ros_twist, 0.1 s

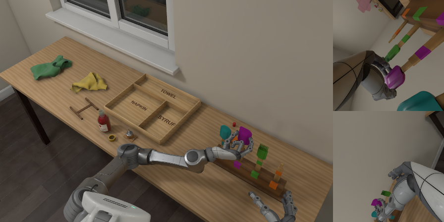R 462 -291 412, 69 72 -6, 67 -67 -32, 104, tips 9 -10 133, 25 112 135, 7 113 135, -11 113 131. L 733 -62 259, 96 -5 29, 7 100 -4, 50, tips 13 -16 134, 26 -84 136, 7 -81 135, -11 -47 61. Base. Camera -75 -378 1285, 51 48 -72, 64 -77 -5

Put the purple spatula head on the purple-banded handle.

right_twist: {linear: {x: 0.000, y: 0.000, z: 0.000}, angular: {x: 0.00, y: 0.00, z: 0.00}}
right_gripper: {position: 0.104}
right_thumb: {thumb_x: 0.000, thumb_y: 0.000, thumb_z: 0.000}
right_index: {index_x: 0.000, index_y: 0.000, index_z: 0.000}
right_middle: {middle_x: 0.000, middle_y: 0.000, middle_z: 0.000}
right_ring: {ring_x: 0.000, ring_y: 0.000, ring_z: 0.000}
left_twist: {linear: {x: -0.001, y: -0.005, z: -0.030}, angular: {x: 0.00, y: 0.00, z: 0.00}}
left_gripper: {position: 0.035}
left_thumb: {thumb_x: 0.000, thumb_y: 0.000, thumb_z: 0.000}
left_index: {index_x: 0.000, index_y: 0.000, index_z: 0.000}
left_middle: {middle_x: 0.000, middle_y: 0.000, middle_z: 0.000}
left_ring: {ring_x: 0.000, ring_y: 0.000, ring_z: 0.000}
cmd_vel: {linear: {x: 0.000, y: 0.000}, angular: {z: 0.00}}
